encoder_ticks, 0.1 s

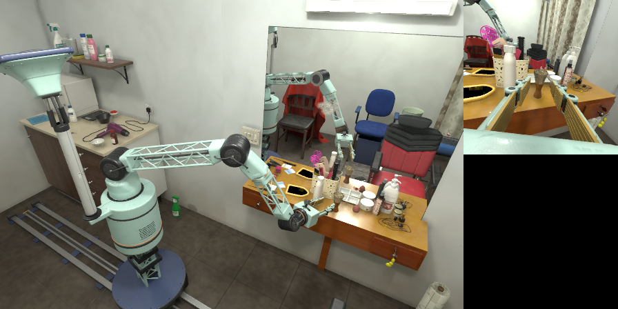R joints 150 72 78 -61 -62 27, -800 -784 892, -13 -97 -18, -99 13 0, 60. Torso joints 148. Base. Camera -1245 479 1957, 59 -62 -51, -73 -69 -1
3754,2864,2934,1351,1338,2354,60,148,0,0,2048

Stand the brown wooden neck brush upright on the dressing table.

done
